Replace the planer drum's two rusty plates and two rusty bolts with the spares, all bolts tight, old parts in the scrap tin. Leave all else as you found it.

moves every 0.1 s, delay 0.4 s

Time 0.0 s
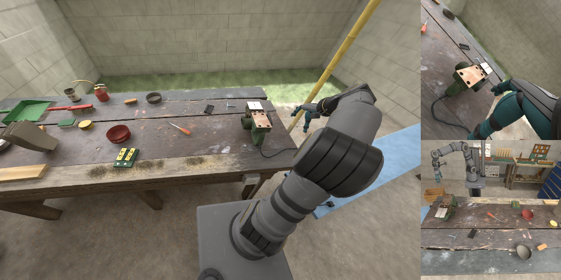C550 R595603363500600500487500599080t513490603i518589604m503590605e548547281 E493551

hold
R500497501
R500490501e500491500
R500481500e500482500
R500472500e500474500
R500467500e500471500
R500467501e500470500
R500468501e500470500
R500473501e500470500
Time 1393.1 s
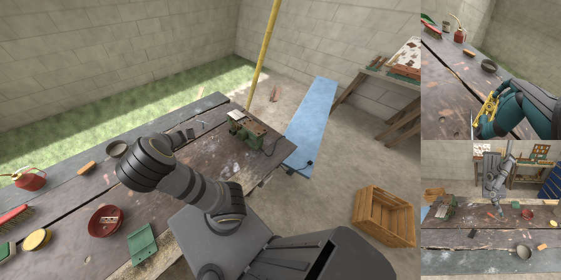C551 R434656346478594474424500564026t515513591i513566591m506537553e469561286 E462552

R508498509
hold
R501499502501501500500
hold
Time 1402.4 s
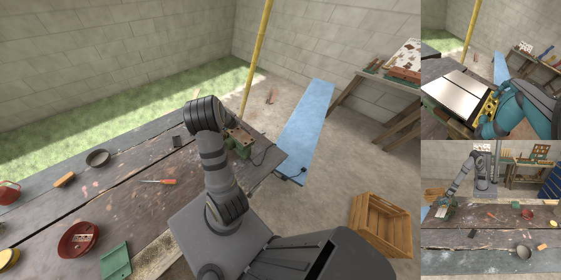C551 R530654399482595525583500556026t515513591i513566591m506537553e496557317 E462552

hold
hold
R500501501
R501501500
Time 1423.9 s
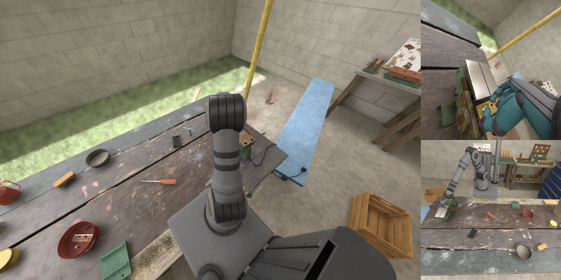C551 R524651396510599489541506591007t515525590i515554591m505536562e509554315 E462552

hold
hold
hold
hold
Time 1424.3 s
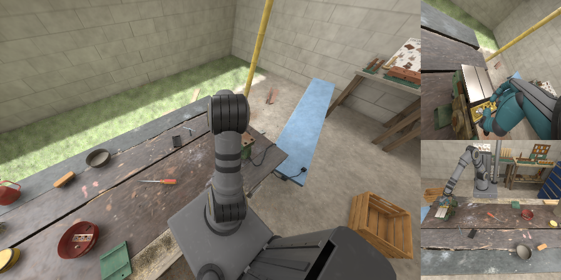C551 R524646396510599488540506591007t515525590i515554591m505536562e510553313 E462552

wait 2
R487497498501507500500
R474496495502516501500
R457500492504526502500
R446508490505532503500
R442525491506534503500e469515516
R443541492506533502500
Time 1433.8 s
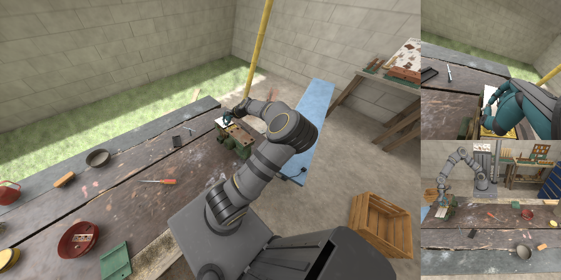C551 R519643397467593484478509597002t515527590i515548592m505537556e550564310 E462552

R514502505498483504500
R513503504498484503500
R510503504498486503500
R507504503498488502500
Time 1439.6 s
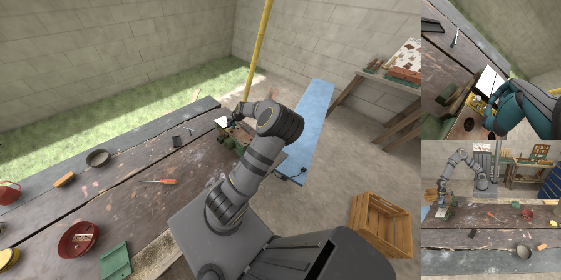C551 R530653400511599491468512594002t514527590i515548591m505537556e540561315 E462552

Rt499499499i499502501
R501496502502512497500t499498499i500503501
Rt499498499i500503500
Rt499497500i500503500
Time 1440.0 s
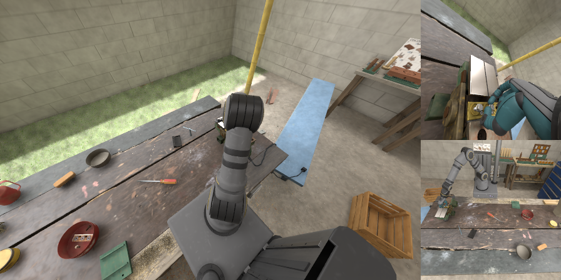C551 R530654399511599488520510598001t515528590i516546590m505537556e517556318 E462552

Rt499497500i499503500
Rt499497499
Rt500499500i499503500m500500502
Rt501501500i500503500m500499504
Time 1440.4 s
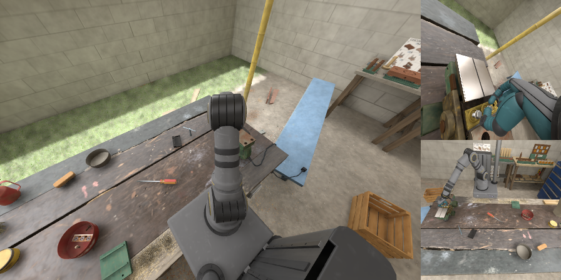C551 R531653399512598488540506591004t515526590i516549591m505537556e510556319 E462552

hold
Rm500500504
Rt500500501
hold
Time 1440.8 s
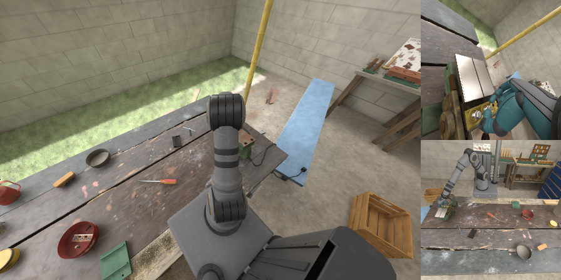C551 R531653399513598488541506591009t514523589i515552591m505537557e509556319 E462552

hold
R500492501
R499484502
R499478503
R498478503
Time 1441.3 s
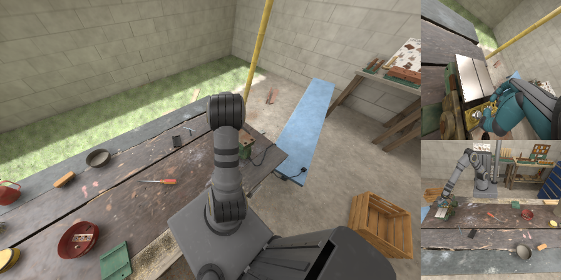C551 R531653399513598488541506591008t515524590i515554591m505537562e509556319 E462552

R498484502
hold
hold
hold
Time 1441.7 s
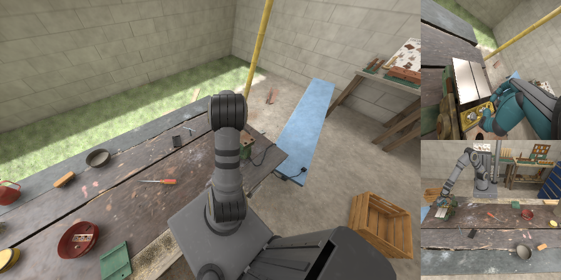C551 R530649400513598488541506591008t515524591i515554591m505537562e510555317 E462552

hold
hold
hold
hold
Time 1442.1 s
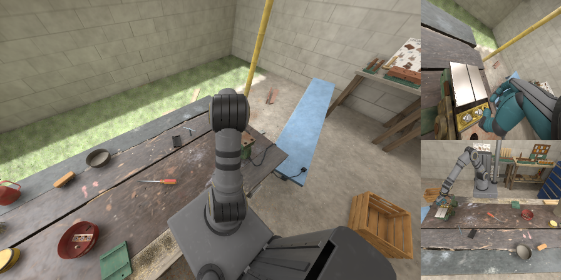C551 R530646400513598488541506591008t515524591i515554591m505537562e511554316 E462552

R487494495501505501500
R472489490502510502500
R451487484503517503500
R435490481504522503500
R425505481505524503500
R422521482505525503500
R424538481505524502500
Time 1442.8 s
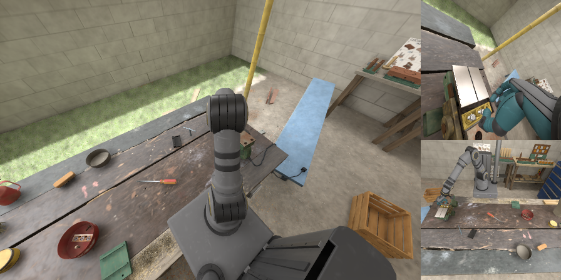C551 R526644398511599488546506589008t515524591i515554591m505537562e509554314 E462552

R428548479505522502500
R432554474505520502500
R436557470505519502500e458529514
R441558468505518502500
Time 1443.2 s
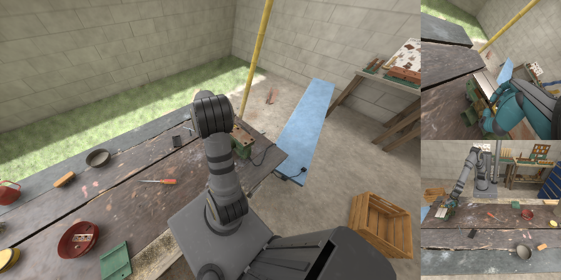C551 R504646393505599491566504575008t515524591i515554591m505537562e501553311 E462552

R447556468504517501500
R457548471504514501500
R467538477503511501500
R479524485
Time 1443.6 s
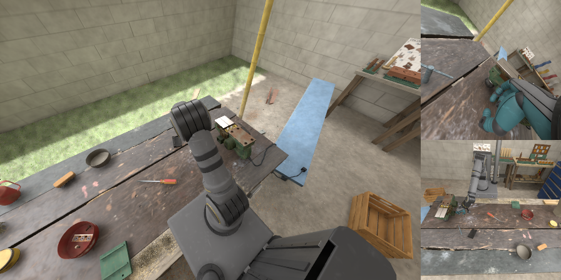C551 R483662385501600495580502560008t515524591i515554591m505537562e488560316 E462552

hold
R496505497
hold
hold
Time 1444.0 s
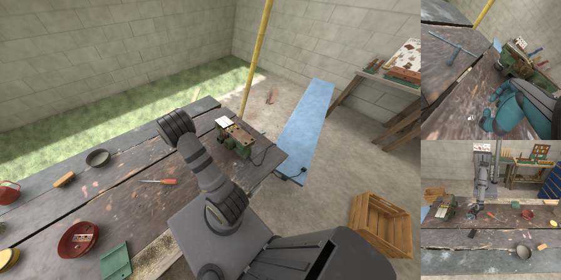C551 R470676377500600499588500548008t515524591i515554591m505537562e477569318 E462552

hold
hold
hold
hold
hold
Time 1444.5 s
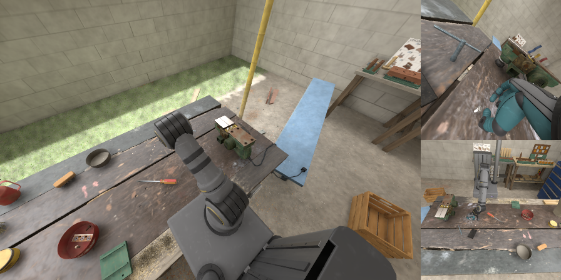C551 R468678375500600500589500546008t515524591i515554591m505537562e474572318 E462552

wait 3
R501508502
R501515503
R501520503
R501520502
R500514501
R500508500
hold
hold
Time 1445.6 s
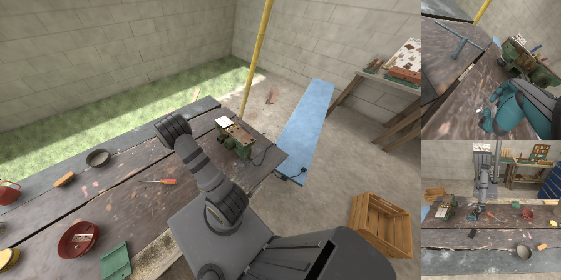C551 R469681376500600500589500546008t515524591i515554591m505537562e473574319 E462552

hold
hold
hold
hold
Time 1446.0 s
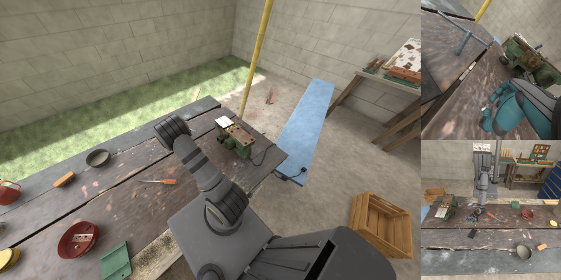C551 R469685376500600500589500546008t515524591i515554591m505537562e472577320 E462552

hold
R500500500t500503500i500498500
Rt500505500i500495500
hold
Ri500495500
Ri501495500
Rt500497500i500499500
Rt500499499i500499499m500500499
Rt500500498i500499498m500500497
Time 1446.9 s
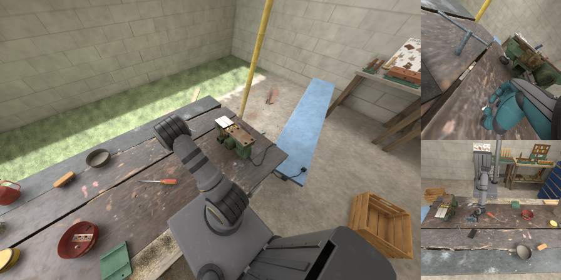C551 R468685376500600500589500546003t515528591i515551591m506537562e472577320 E462552

Rt500503499i500497499
Rm500500497
Rt500502500m500500498
Rm500500498
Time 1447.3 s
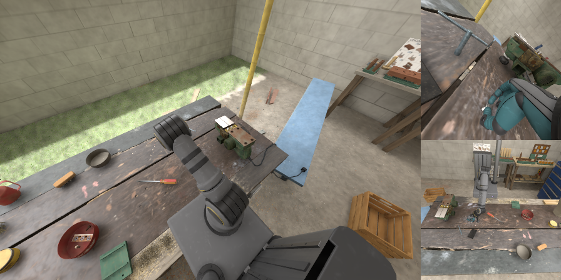C551 R468685376500600500589500546003t515527591i515548592m506537562e472577320 E462552

hold
hold
R502489501
R504478503
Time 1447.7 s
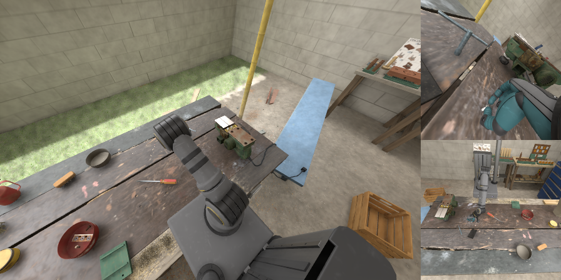C551 R468685376500600500589500546002t514528590i515548592m506537558e472577320 E462552

R511467508500501500500
R518463513500502500500
R525462517501503500500
R530463519
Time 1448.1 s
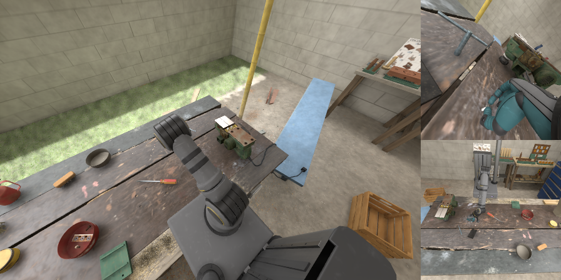C551 R469684376500600500589500546002t514527591i515548592m506537557e472576320 E462552

R532464520
R534465521502500501500
R535466520503496501500
R537467520503493502500
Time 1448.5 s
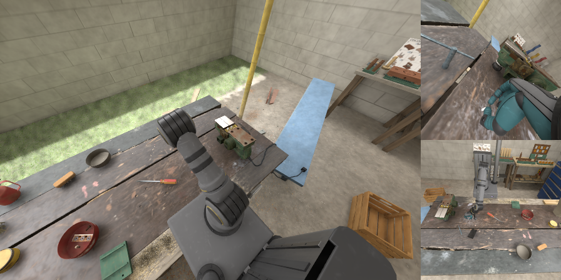C551 R474673380499600500590500544002t514527591i515548592m506537557e477570318 E462552

R538467518504490502500
R538469516504489502500
R535473512504488502500
R529477509503487502500
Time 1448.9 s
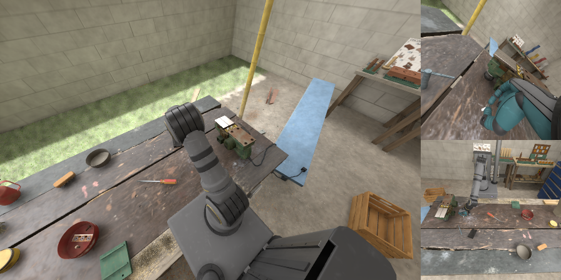C551 R483663386499600502589500545002t514527591i515548592m506537557e483564317 E462552

R527480506503485502500
R525481505503484503500
R526481504504482503500
R527481503504482503500
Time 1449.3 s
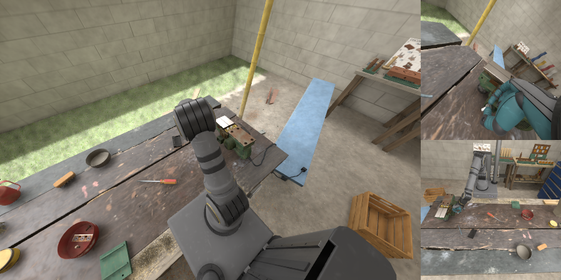C551 R494654391496600506583500555002t514527591i515548592m506537557e491557314 E462552

R527482503504482503500
R527484504503482503500
R524488504502482504500
R521491504502482504500
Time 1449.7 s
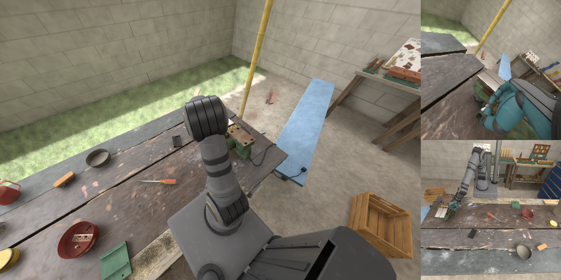C551 R502648392492599508573501569002t514527591i515547592m506537557e498553309 E462552

R518493504502482504500
R517494504502482504500
R517496505502481504500
R517497505502481504500
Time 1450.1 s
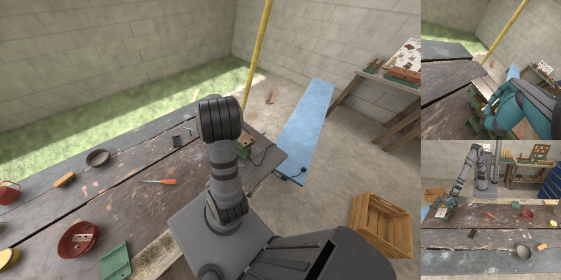C551 R509643393486599509558501581002t514527591i515547592m506537557e504549305 E462552

R517497506502481504500
R517496506502482504500
R517496506503482504500
R517496506503481505500
